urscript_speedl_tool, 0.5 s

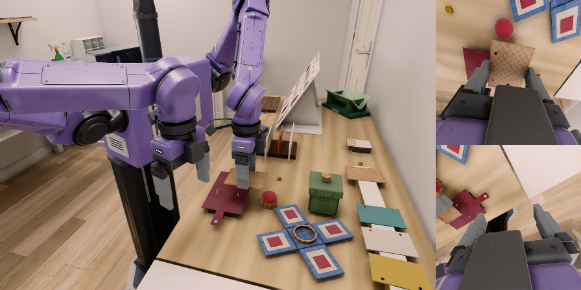R -82 325 435, 0 100 0, -63 0 -78, 94. L 54 397 577, 1 100 1, -31 1 -95, 71. Base. Camera 1303, -2 47 88, 100 5 0

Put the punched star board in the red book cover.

speedl(in_tool([0.000, 0.000, 0.000, 0.00, 0.00, 0.00]), a=5) # right
rq_move(0) # right
speedl(in_tool([-0.068, 0.023, 0.069, -0.01, 0.00, 0.01]), a=5) # left
rq_move(72) # left
set_base([0.000, 0.000, 0.000])
